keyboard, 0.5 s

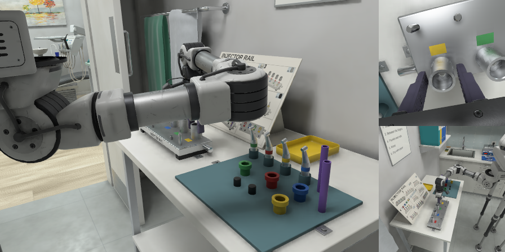R 7 304 891, 0 100 0, -50 0 87, 45. Base. Camera 370, -1 32 95, 100 5 0

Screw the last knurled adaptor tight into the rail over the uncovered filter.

> q41
